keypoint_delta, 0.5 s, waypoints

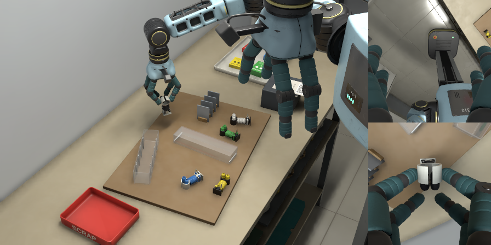R -66 908 1301, 6 100 1, -95 6 -32, 24, tips 19 -20 131, 19 20 131, -19 15 130, -19 -15 130. L 126 406 579, 0 100 0, -32 0 95, 112, tips 19 66 131, 19 -66 131, -19 -66 131, -19 66 131. Base. Camera 1040, 0 61 79, 100 0 0

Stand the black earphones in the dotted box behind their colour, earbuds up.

R448502348474502499536497473t500503499i500495499m500499500r500500500 L500500500500500500500500500 B500500500
